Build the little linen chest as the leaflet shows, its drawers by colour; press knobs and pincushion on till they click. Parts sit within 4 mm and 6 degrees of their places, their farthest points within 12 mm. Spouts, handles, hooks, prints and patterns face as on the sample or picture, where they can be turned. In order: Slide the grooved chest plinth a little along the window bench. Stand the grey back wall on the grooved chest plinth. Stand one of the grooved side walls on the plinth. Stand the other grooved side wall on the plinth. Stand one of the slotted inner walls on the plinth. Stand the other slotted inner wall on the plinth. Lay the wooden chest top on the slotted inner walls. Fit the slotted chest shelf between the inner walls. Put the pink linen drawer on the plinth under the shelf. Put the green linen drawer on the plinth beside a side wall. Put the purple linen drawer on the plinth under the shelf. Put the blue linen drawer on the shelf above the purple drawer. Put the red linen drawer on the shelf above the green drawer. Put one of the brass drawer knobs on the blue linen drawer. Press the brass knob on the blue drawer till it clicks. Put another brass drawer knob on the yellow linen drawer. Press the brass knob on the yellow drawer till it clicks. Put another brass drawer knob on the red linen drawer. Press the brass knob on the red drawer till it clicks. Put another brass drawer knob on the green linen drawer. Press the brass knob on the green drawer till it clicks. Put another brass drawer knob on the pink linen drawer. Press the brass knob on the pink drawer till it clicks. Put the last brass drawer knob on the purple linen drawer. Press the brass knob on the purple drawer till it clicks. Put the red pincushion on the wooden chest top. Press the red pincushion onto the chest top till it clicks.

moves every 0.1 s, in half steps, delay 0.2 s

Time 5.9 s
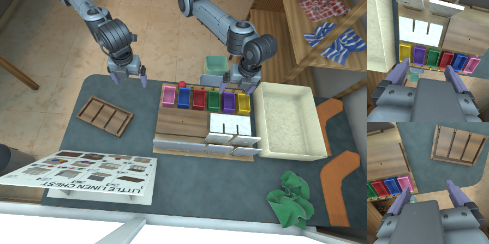C567 R459645353500600500400500507094e403604423 L559644347500600500400500507094e516607424

hold
B501498503
B502493510
B504486520
B507479530
B510473540
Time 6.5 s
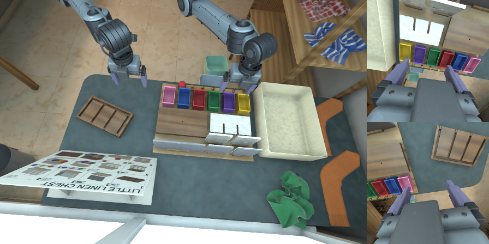C567 R459645352500600500400500503094e401604421 L560644351500600500400500503094e513607425

B512468548
B514463555
B516458562
B518454568
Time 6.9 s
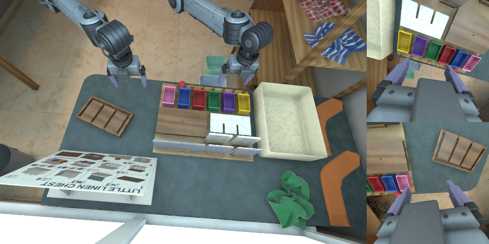C567 R459645351500600500401500487094e392604410 L559644364500600500401500488094e502607430

B519451573
B520449576
B521448578
B521448578
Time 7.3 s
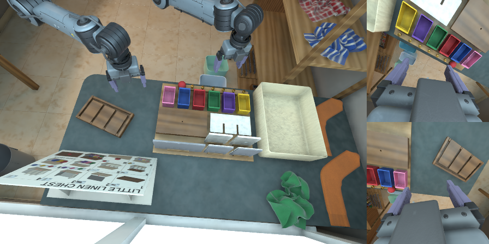C567 R458645348500600500405500468094e380604391 L554644381500600500405500468094e483607435

B521449578
B520450576
B519451573
B517454568
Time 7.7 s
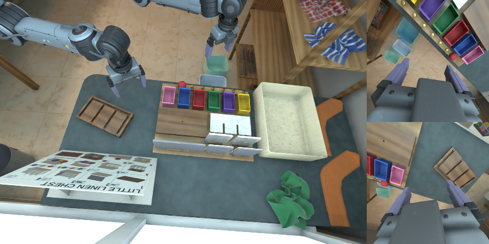C567 R460645345500600500417500444094e373604368 L543644402500600500417500444094e463607436

B516458562
B514463555
B512468548
B510474540
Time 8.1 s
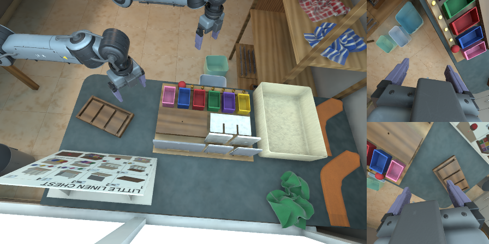C567 R460645343500600500428500431094e371604349 L533644413500600500428500431094e446607432

B507480531
B505486521
B502492511
hold
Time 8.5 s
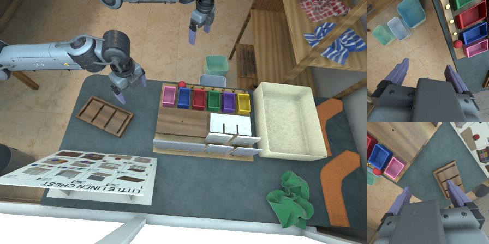C567 R461645342500600500435500424094e372604339 L526644419500600500435500424094e438607430

hold
hold
hold
hold
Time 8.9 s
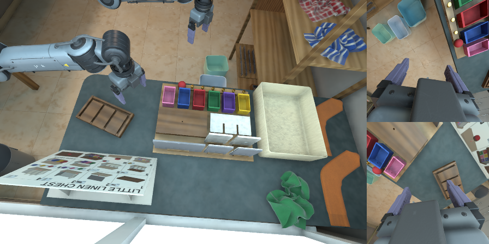C567 R461645342500600500435500424094e372604339 L526644420500600500435500424094e438607430

hold
R482508502500502500486
R461518504501508499500
R434528509503524494500
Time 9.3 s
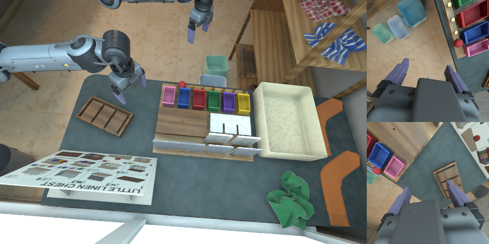C567 R459646342500600500434500425094e370604339 L526644420500600500435500424094e437607430

R417532512504542490500
R406534513502550489500
R404536511502554489500
R406538510502556486500
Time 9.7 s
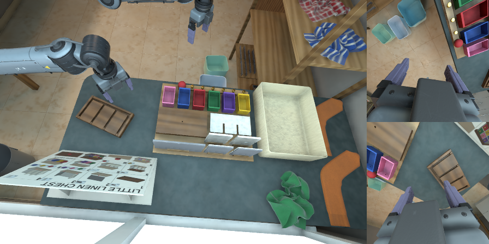C567 R443652344507600501417506445080e349608337 L526644420500600500435500424094e437607429

R407540511501556487500
R408544510498556487500
R413548508497556486500
R415556505497556486500
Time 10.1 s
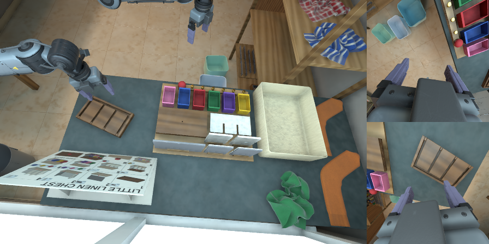C567 R422661347517599496402516485080e326606324 L526644420500600500435500424094e437607429

R420564507497556489500
R429572505495550490500
R442574503494542492500
R463562501496528496500
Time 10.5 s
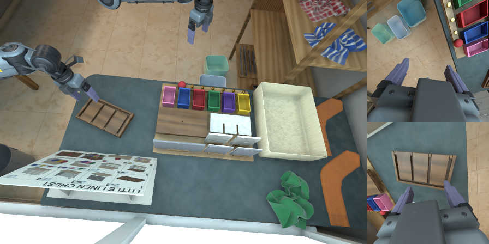C567 R403677348523596483408527528080e323601307 L526644419500600500435500424094e437607429

R483544503499512499500
R496522502
R500506500500500500500
hold
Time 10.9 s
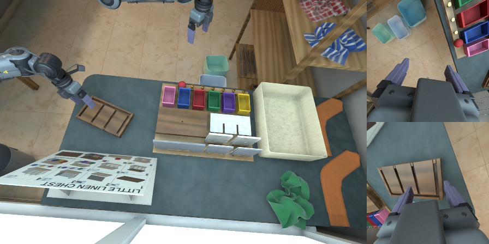C567 R399685348522595480411528536080e322602311 L526644420500600500435500424094e437607430

hold
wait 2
L500502497
L499508483500504500500
L500518456503512500500
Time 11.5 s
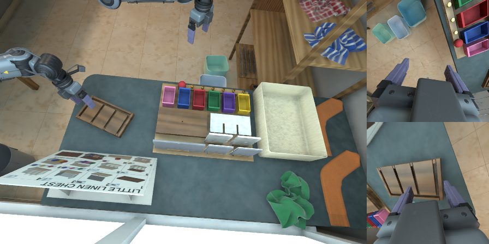C567 R399685348522595480411528536080e322602311 L526644419500600500435500424094e437607429

L498530426503522500500e505498483
L493540397503528500500e503498473
L480548366501536499500e505498469
L463554341499544499500e505498466
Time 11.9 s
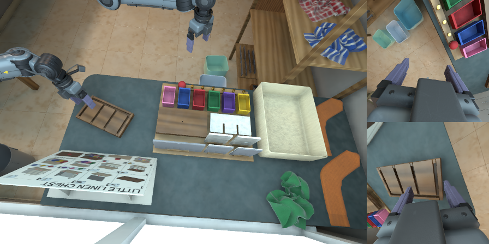C567 R399685348522595480411528536080e322602311 L525652400500600503422502437094e438607426

L439560319496550499500e503496462
L411562309492554500500e503494459
L380558313487556505500e500492456
L351554329486558509500e497492456
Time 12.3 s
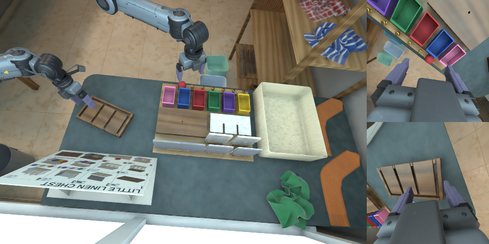C567 R400685348522595480411528536080e322602311 L509665361501600499404500471094e440606419

L327550354486558515500e499492458
L317544388489554517500e499492460
L320538426494548521500e498492465
L333532461498544523500e498492468
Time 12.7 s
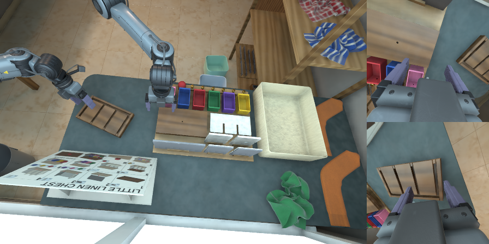C567 R399685348522595480411528536080e322602311 L476675334491599493401491509094e440604410

L354524489501538523500e499492472
L383516505503530520500e499492477
L416512514505522515500e498494482
L448508511505514510500e500496489
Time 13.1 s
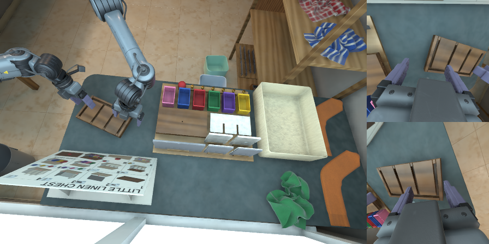C567 R399685348522595480411528536080e322602311 L442680330473596500411475538094e440603404

L478504506e501498493
L493500502
hold
hold
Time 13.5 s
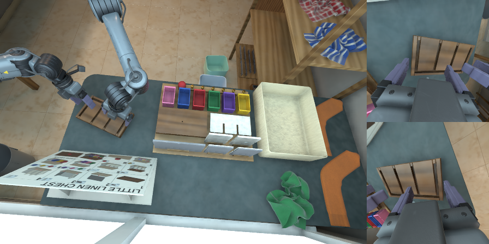C567 R399685348522595480411528536080e322602311 L437681331471596503413472541094e440602403

hold
L504508498501502501486
L507514496
R501500499499502499500 L507516496
L507516498
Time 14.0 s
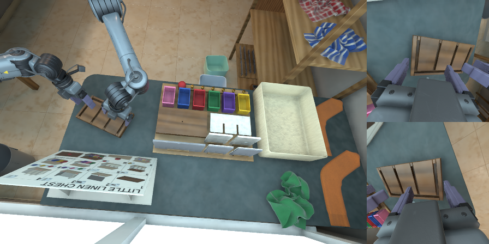C567 R399685348522595480411528536080e322602311 L438683331470595503414471542094e441602401

R501500501500500500500
hold
hold
hold
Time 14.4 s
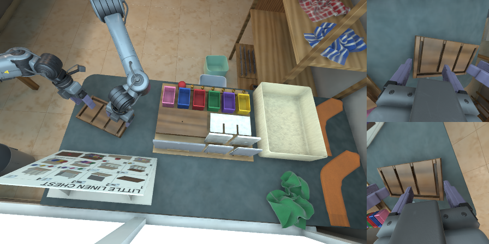C567 R400685348523595479411529536080e323602311 L439685330470595503414471542080e442601401

hold
R500514500 L497516500499500501500
R500530500e499502510 L494530503
R500534503 L496534504
R506530500 L496530502499498499500
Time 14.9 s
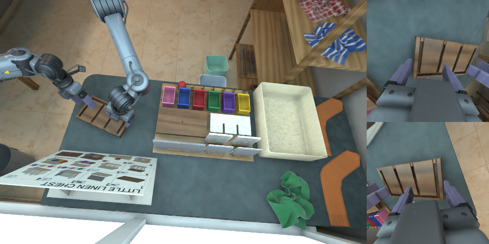C567 R400687348523595479411529536080e323602313 L439687331469595503414471542080e443601401

R511516494 L489520503500500500500
R518502490500500497500 L482510508500502503500
R519496485497502494500 L480504506502502504500
R526494481497502492500 L476504508
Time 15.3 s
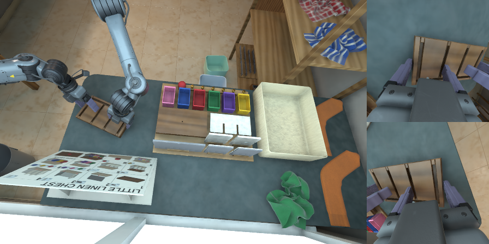C567 R401692347522595480411529536082e323603315 L437693332469595503414471542082e443601402

R526488478497498492500 L478500509502498507500
R523484478497492492500 L479494513502494507500
R523484475498482490500 L485494522502484507500
R523490472498472490500e492484462 L487500529502474507500
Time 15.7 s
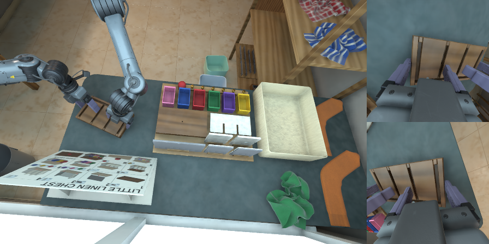C567 R401691346523595480410528533085e322602313 L437692332470595501412472539085e442602404

R523492470498468490505 L485502533503468508505
R527492468497466489500 L485502530503466508500
R529492469497464489500 L485502530500466508500
R530492474498464490500 L483502530500468508500
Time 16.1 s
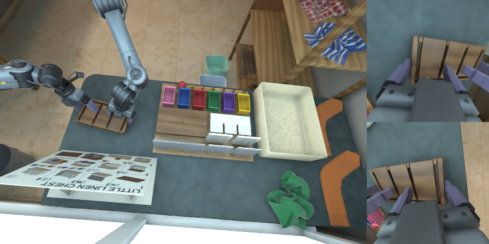C567 R401691342527595487405528510085e318599306 L439691337470595493405472516085e438606414

R533492476501464490500 L481502529500468508500
R533492476501464490500e507484463 L480500525500466508500
R533490479501464490500e513486463 L477500522500466508500
R535490481501464490500 L477500522499466507500
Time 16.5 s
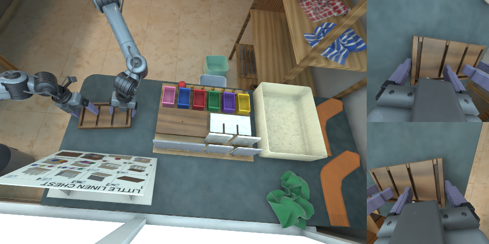C567 R402691338529595494405528486084e317595299 L440691342473595486404471493084e431608426

R536492485504462490500 L477500519496466507500
R536492488504462490500 L475498518496466507500
R538490489503462491500 L475496515496466507500
R538492492504464493500 L475496512496466507500
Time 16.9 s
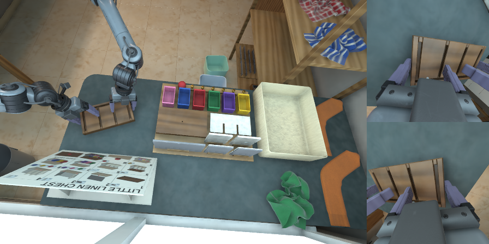C567 R404691332530595504415529457084e320592293 L439691349478595478412471463084e424608436

R539494496504464493500 L473498511496466507500
R538492497505462491500e535494478 L473496508497466506500
R537492502507460493500e538494478 L473496508496466504500
R538492503505462494500e541498483 L475494504493466504500
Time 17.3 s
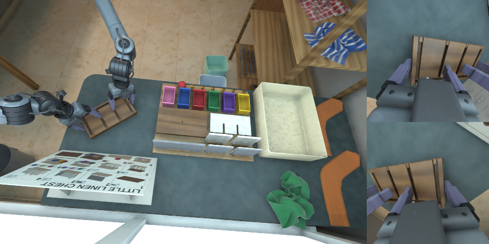C567 R408691329528595511427528437084e326591288 L438691353484595473424471442084e417607445

R538494506505462494500 L473494502493464504500
R537494510507460493500 L475494501493464504500
R537494510508460494500 L476494496493464504500
R537496513507460496500 L477492495494464503500
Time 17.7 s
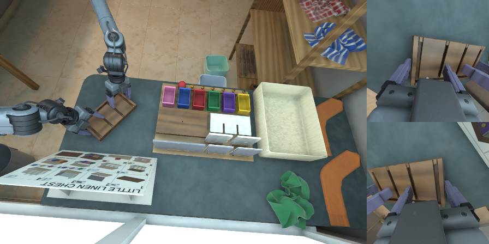C567 R413691325523595520451529418084e334590284 L434691358493595469446470421084e410604453

R536496514507460496500 L479492491493464502500
R533496517507460496500 L479492491493464502500
R532496519506460497500 L478492488493464502500
R533498520507458498500 L481492485492464500500
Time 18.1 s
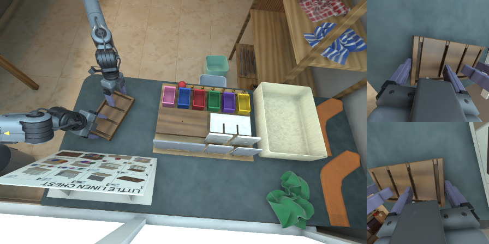C567 R418691323518595525472529408084e345589283 L431691360500595469467471410084e404602456

R532498522507458498500 L483490484492462500500
R529498525507458498500 L485490481492462500500
R528498526508458500500e568490509 L487492479490462499500
R528498526508458500500 L488490478491462497500
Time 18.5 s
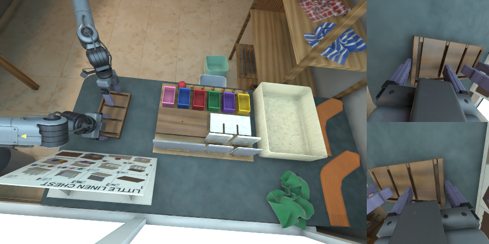C567 R425692323510595529499529404084e357588283 L427691362509595471493471404084e397600455

R526498528508458500500 L489490476491462497500
R524500530507458501500 L489492473491462497500
R522500532507458501500 L492492473491462497500
R519500532507458501500 L496490472493464496500
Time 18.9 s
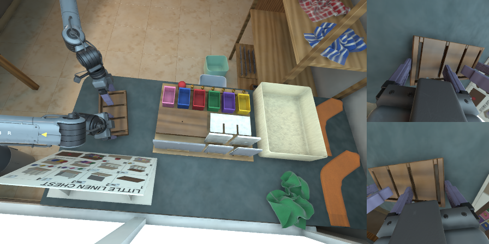C567 R432692324502595531526530408084e372586286 L423691362517595474520471406084e389599450

R515500531506464503500 L499490472493468496500
R508502529506470503500 L502492472491474495500e496502477
R499508527507480504500 L506500476491484495500e514510491
R492514523507490504500 L512504478e520510497
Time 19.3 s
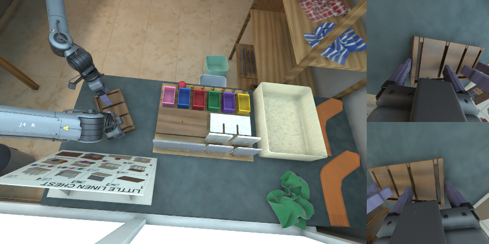C567 R438692326494595530548529417084e383584291 L420691360523595480543471414084e384598444

L512500478e513508498
L514496480e507504498
R487508523 L514494480490498496500
hold
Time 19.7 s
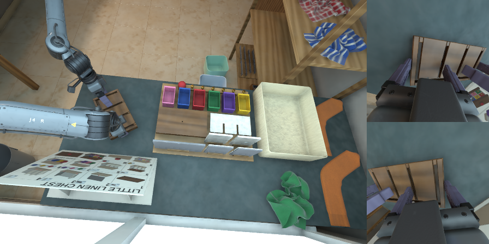C567 R439693326494595529552528419083e385584293 L419693360524595481547472416084e387599443

hold
R493504513506496503500 L508496488496500496500
R500498503501498501500 L501494499497500497500
R503480497501500501500 L499482504499500499500
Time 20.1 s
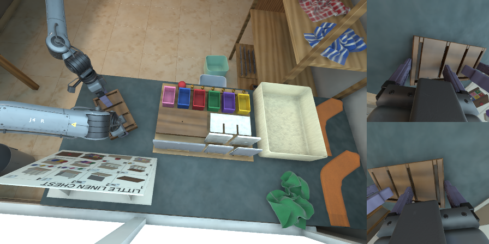C567 R439693326494595529552528419082e385584293 L419693360524595481547472416082e386599443

R503460494500500500500 L497466509
R498452487496492499500 L495456506503506500500
R491454483494482497500 L496452502506514500500
R477458475490472496500 L501452501508522500500
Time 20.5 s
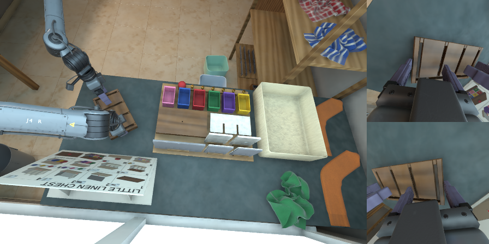C567 R439686325493596528554527420080e383581288 L418686361524595481545471415080e385598446

R459468462487462496500 L504454498511526500500e523510502
R452478458489458495500 L506472497508522500500
R454486459489462495500 L508492494506514500500
R467498471491474495500 L504502498503506500500
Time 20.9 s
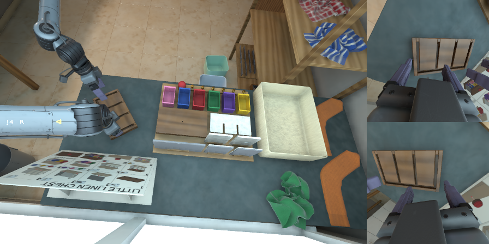C567 R431678317491598518574519435080e378576280 L419677361521596483529477407080e389599447

R480510484494484497500e491492486
R490510493
hold
hold
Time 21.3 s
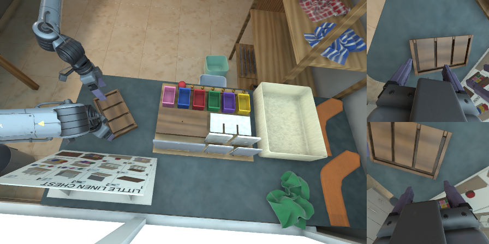C567 R426679313491599512583514445080e375574276 L419677361521596483527478406080e390600447

hold
hold
R500492500e500492500 L500492500e500490500
R500478500e500476500 L500476500e500476500
